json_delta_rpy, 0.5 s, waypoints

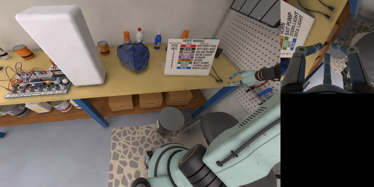R 430 -473 153, 52 -1 -86, -85 3 -52, 28, tips 0 -22 147, 19 11 146, -19 11 147. Base. Head -5 55. Camera 41 204 639, 57 -5 -82, -9 -100 0

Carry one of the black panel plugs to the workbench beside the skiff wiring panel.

{"arm": {"position": {"x": 124.9, "y": -72.5, "z": -105.3}, "rotation": {"roll": -0.2, "pitch": 0.9, "yaw": 2.0}, "thumb": {"thumb_x": 0.0, "thumb_y": 0.4, "thumb_z": 0.0}, "index": {"index_x": -0.2, "index_y": 0.0, "index_z": -0.1}, "middle": {"middle_x": -0.5, "middle_y": 0.1, "middle_z": 0.4}}, "base": {"forward": -0.1, "left": -0.1, "turn_left": 0.0}}
